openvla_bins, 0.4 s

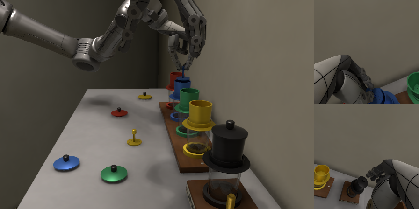R 4 -99 440, -2 95 32, 97 9 -21, 104, tips 9 -10 133, 25 112 135, 7 113 135, -11 113 131. L 83 -123 816, 10 93 35, -95 19 -24, 4, tips 17 -38 134, 25 -58 135, 6 -59 135, -11 -47 61. Camera 344, 2 -95 -32

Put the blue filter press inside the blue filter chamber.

128 128 128 128 128 128 255 128 128 128 128 128 128 128 128 128 128 128 128 128 152 137 128 128 128 0 128 128 128 128 128 128 128 128 128 128 128 128
